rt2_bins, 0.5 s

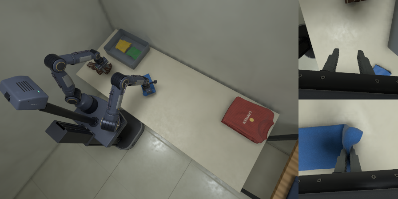R 500 -214 72, 3 -10 -99, -59 -80 6, 7. L 423 211 241, 0 0 -100, 99 -17 0, 40. Base. Camera 180 -630 1341, 18 28 -94, 56 -82 -13

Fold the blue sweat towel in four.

0 148 155 138 116 135 128 243 128 128 128 128 128 128 163 128 128 128
